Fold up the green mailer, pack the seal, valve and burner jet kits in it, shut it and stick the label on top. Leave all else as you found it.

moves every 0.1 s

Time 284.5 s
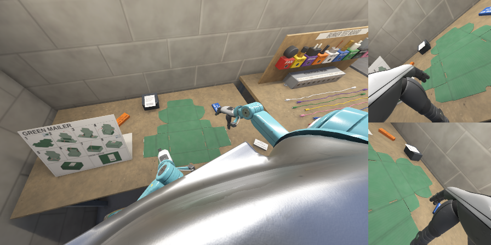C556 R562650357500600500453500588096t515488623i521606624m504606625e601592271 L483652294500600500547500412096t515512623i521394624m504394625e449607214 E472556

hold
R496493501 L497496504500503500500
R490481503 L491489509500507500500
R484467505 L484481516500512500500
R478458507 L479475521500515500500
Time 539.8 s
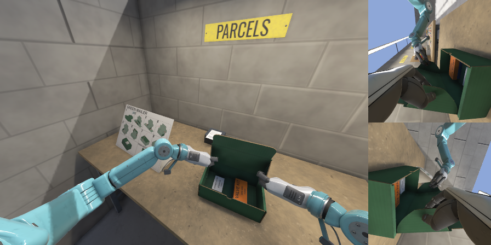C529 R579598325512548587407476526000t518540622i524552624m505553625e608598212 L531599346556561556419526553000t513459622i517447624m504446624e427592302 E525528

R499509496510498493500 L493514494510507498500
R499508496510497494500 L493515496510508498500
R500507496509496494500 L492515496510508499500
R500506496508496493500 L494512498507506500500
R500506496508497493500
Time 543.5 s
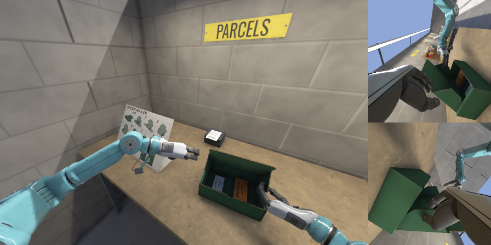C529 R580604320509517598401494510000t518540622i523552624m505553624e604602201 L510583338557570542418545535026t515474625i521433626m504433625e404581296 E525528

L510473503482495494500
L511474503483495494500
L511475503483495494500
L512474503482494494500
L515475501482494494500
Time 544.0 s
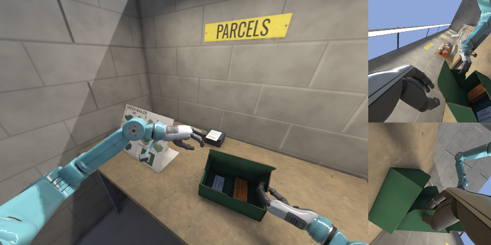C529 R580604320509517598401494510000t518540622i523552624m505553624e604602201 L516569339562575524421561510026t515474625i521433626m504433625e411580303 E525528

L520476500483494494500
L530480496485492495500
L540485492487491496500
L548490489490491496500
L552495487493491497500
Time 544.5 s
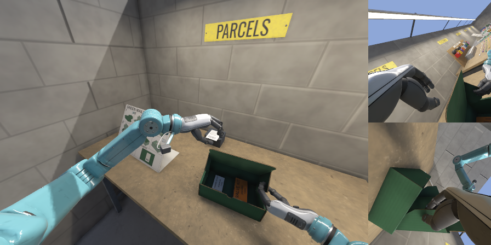C529 R580604320509517598401494510000t518540622i523552624m505553624e604602201 L533560336565575514427567483026t515474625i521433626m504433625e427581311 E525528

L554498485494490497500
L554498485494490498500
L553498486495491498500
L551500486496491498500
L543510485497494498500
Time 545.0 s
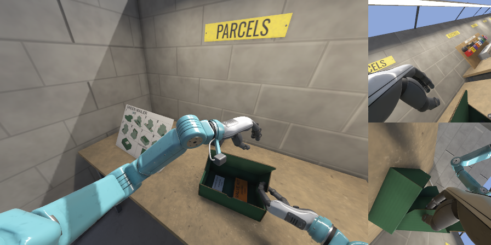C529 R580604320509517598401494510000t518540622i523552624m505553624e604602201 L558558329565574517433567467026t515474625i521433626m504433625e457586310 E525528

L533522483499497498500e522511487
L517524483502499496500e502514488
L501518484504500494500e492519486
L493515485504500493500
L491516487505500491500
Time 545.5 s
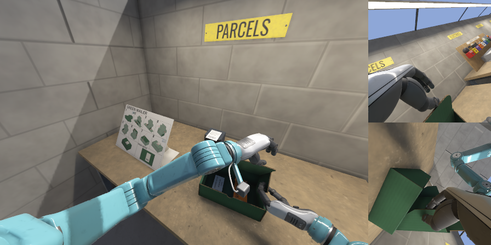C529 R580605320509517598401494510000t518540622i523552624m505553624e604602201 L569567320571567521441573465025t515473625i521433626m504433625e460595303 E525528

L492518488506500490500
L493521489506500490500
L495523493504500493500t499504500
L498525497t499505500
L499522503497501504500t499508500i500498500m500498500
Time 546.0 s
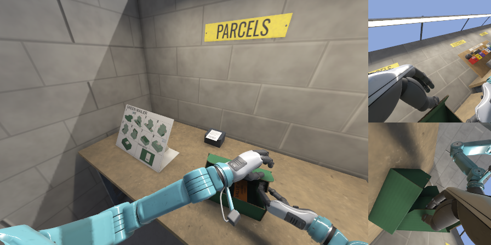C529 R580605320509517598401494510000t518540622i523552624m505553624e604602201 L566576315579555526452583472023t516471624i521433626m504433625e453606291 E525528

L500518507492503510500i500499500m500499500
L502514510490500513500t498512501i500496500m500496500
L504513510490496515500i500498500m500498500
L507513510491493515500t496517501i500494500m500493500
L508513511491491515500t495513501i500499500m500499500
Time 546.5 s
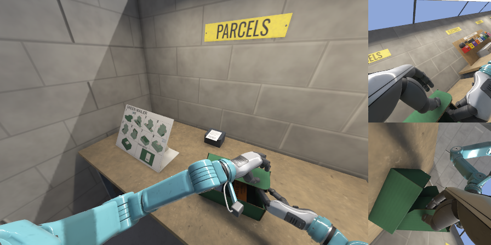C529 R579605320508517598401494510000t518540622i523552624m505553624e604602201 L566582318567572518438568460030t518475624i521430626m504430625e457600297 E525528

L507511512490490515500t494518500i500494500m500494500e523483513
L506507511489490515500t495513500i500498500m500499500e522477518
L506505511490490513500t495515499i500493500m500493500e523479513
L505504510490490511500t496511499
L503503506494493508500
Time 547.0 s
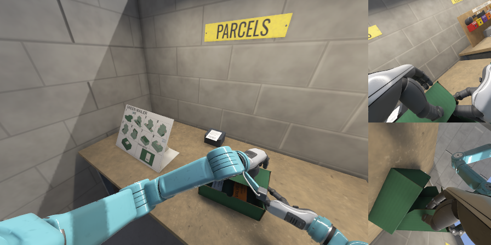C529 R580605320509517598401494510000t518540622i523552624m505553624e604602201 L569587323543589512434540436059t514495624i521421626m504421625e469592302 E525528

Lt498502500
Lt499498501
Lt499495501
Lt499494501
Lt500492500
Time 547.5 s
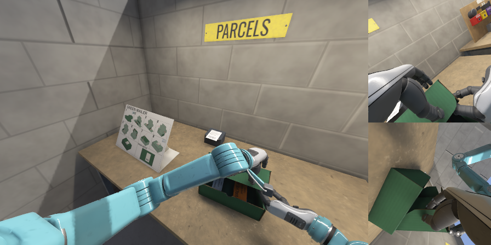C529 R580605320509517598401494510000t518540622i523552624m505553624e604602201 L569587323540591511435537434061t513496624i521420626m504420625e471590303 E525528

Lt500491500
Lt500490500
Lt501490500
Lt501491500
Lt501491500
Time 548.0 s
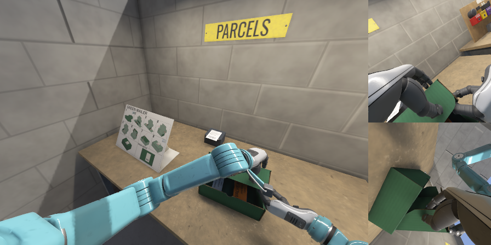C529 R580604320509517598401494510000t518540622i523552624m505553624e604602201 L569587323540591511435537434055t514489625i521420626m504420625e471590303 E525528

Lt500492499
Lt500493499
Lt500494499
Rt501513495i498489495m500497498 L501500501500500499500
Rt500502499i499498499m500499499 Lt500496500
Rt500499500i500501500m500501500
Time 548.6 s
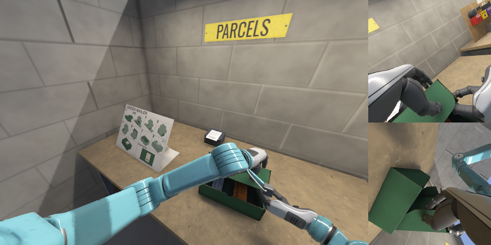C529 R580604320509517598401494510000t518539623i523552624m505554624e604602201 L569587323540591511435537434050t515485624i521420626m504420625e471590303 E525528

Rt500499500i500502500m500502500 Lt500497500
Rt500499500i500502500m500502500 Lt500498500
Rt500499500i500502500m500503500
Rt500492500i500509500m500509500 Lt499499500
Rt499490501i499510501
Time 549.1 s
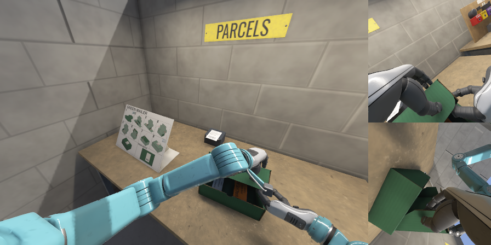C529 R580604320509517598401494510012t517533623i523559625m505561624e604602201 L570587323540591511435537434050t515485624i521420626m504420625e471590303 E525528

Rt498493502m499506501 Lt499500500
Rt498498501m499503501
R498501496t499497501i499505500m499505501
R494504487t500491500i499510500m500510500 Lt499501500
R495506479499501501500t500497500i500503500m500503500
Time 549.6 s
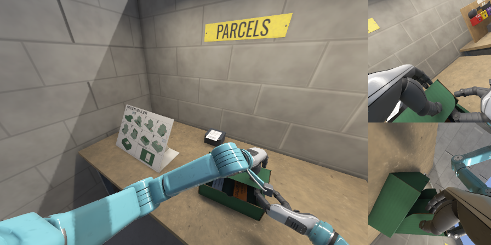C529 R578606316509517598401494510033t515523624i521571626m504571625e604603198 L570587323540591511435537434050t515485624i521420626m504420625e471590303 E525528

R501506475495503502500t500494500i500506500m500505500
R509504477491505504500t500491500i500509500m500509500 Lt499501500
R515501484488507506500t500485500i500515500m500515500
R519498490485508507500t500485500i500515500m500515500 Lt499502501
R520497494484508508500
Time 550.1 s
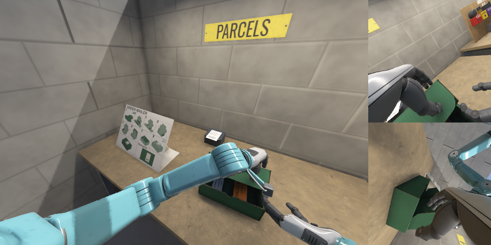C529 R585607307517537591403488523064t515508625i521587626m504587626e611596189 L570587324540591511435537434051t515486625i521420626m504420625e471590303 E525528

R520497496484509509500e508492502
R518498500484509509500e504497507
R515499503484508510500t500499500
R512499507484508510500 Lt499501499
R511499509484508510500
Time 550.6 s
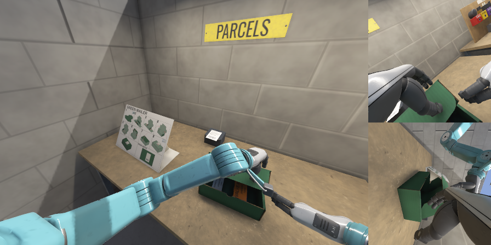C529 R593607308521564574411482541070t515504625i521589626m504589625e614593194 L570587324540591511435537434052t515487625i521420626m504420625e471590303 E525528

R510500511485508511500
R509501512485507511500
R509501512484507510500
R509500512484507510500
R509500512485508511500
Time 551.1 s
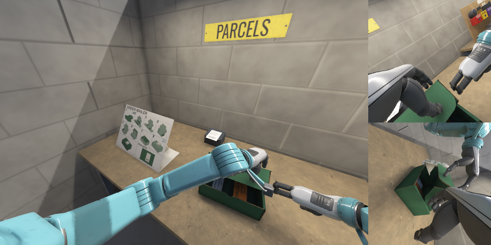C529 R598608313515585550421480558070t515504625i521589626m504589625e615591207 L570587323540591511435537434052t515487624i521420626m504420625e472590303 E525528

R510501512485508511500
R510501512485507510500
R510501512485507510500
R510501512485507510500 Lt499500500
R510502512485508510500
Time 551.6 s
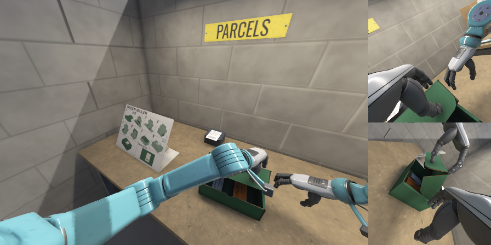C529 R603609318502597523434484573070t515504625i521589626m504589625e615586222 L570587323540591511435537434052t515487624i521420626m504420625e472590303 E525528

R510502513485508510500
R510502513485508510500
R511503514485508510500 L500500501
R510504516486509510500
R508507519486510510500
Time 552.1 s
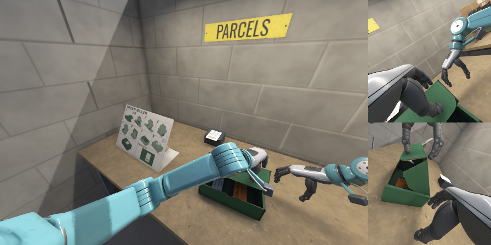C529 R607611324484599497448494585070t515504625i521589626m504589625e612578238 L570587324540591511435537434053t516487624i521420626m504420625e471590303 E525528

R505512524488512508500 Lt498499501
R500519533492515506500
R492523537496517503500
R480522533499516500500 Lt498499500
R471518525500513499500
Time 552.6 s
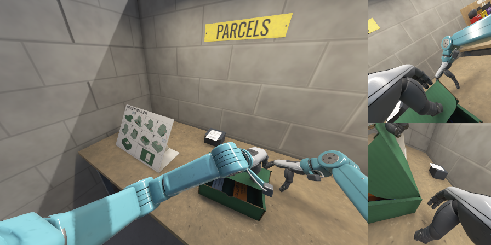C529 R603619339475596491470501595070t515504625i521589626m504589625e601571254 L570587324540591511435537434052t516487625i521420626m504420625e471590303 E525528

R466514514501509499500 Lt498499499
R467509503501505500500
R475505493501503500500
R485502489
R493501492500500500500 Lt498499500
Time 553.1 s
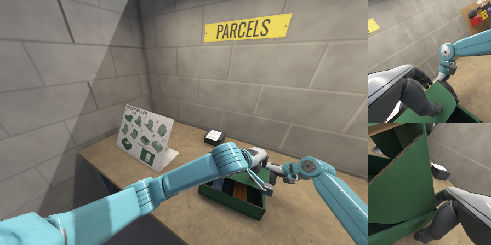C529 R589624339475597495479500598070t515504625i521589626m504589625e599582249 L570587324540591511435537434052t515487624i521420626m504420625e471590303 E525528

hold
hold
hold
L499505502500501497500
L498509504499501494500t497499500
L498514504497501498500
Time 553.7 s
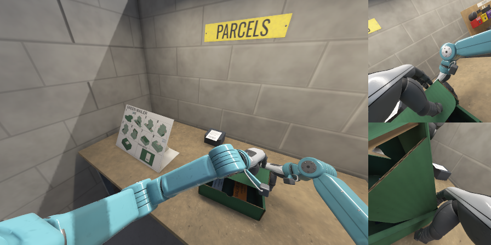C529 R588624339475597495479500598070t515504625i521589626m504589625e599582248 L569588324544589510436539434051t515486624i521420626m504420625e469592302 E525528

L500517503495500503500
L501519502494500505500
L501519502495500505500
L501519501
L500519501501500500500
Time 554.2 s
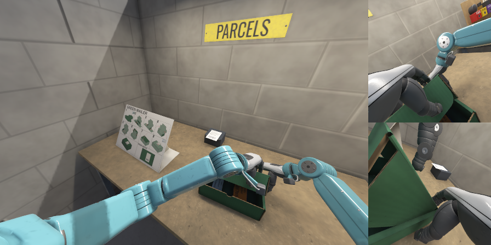C529 R588624339475597495479500598070t515504625i521589626m504589625e599582248 L569596325539592503434530431052t515487624i521419626m504420625e470593301 E525528

L499519499505500496500
L497518497507500493500
L496518494508500492500t499498500
L496518494509500491500t499498499i500501499
L496518494509500491500
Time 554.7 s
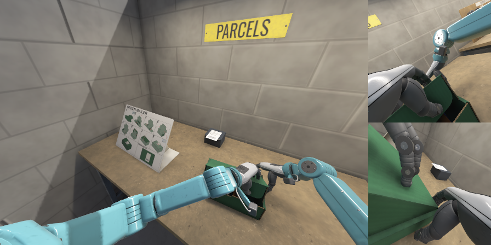C529 R588624339475597495479500598070t515504625i521590626m504589625e599582248 L568604323549586513438545435053t515488624i521419625m504419625e462602294 E525528

Ri500499500 L495516494509500492500
L497510496t499497500
L499505499502500498500
L500502500
Lm501503499
